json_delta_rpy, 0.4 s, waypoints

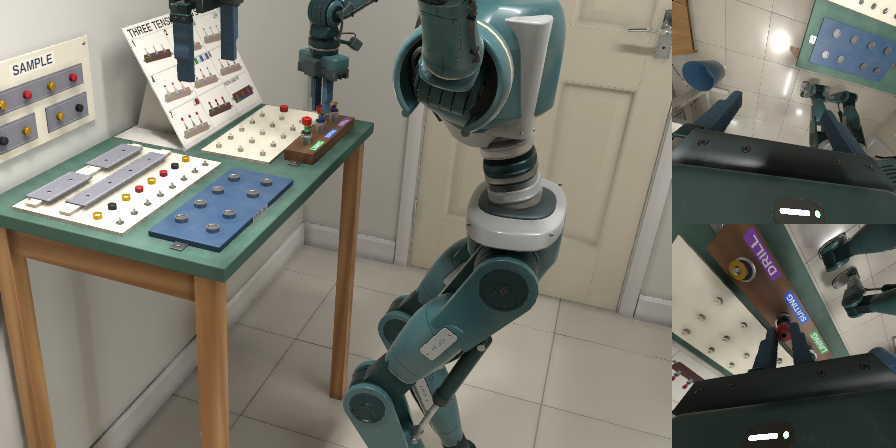R 394 -178 946, 0 0 -100, -92 39 0, 19. L 333 465 1205, 0 0 -100, 0 -100 0, 110. Base. Camera -126 1332 1466, 26 -85 -45, -95 -32 5

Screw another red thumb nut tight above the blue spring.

{"right": {"position": {"x": -0.6, "y": -0.5, "z": -1.1}, "rotation": {"roll": -0.1, "pitch": 0.1, "yaw": -52.7}, "grip": 0.12}, "left": {"position": {"x": 0.0, "y": -0.3, "z": 0.0}}, "base": {"forward": 0.0, "left": -0.2, "turn_left": 0.0}}
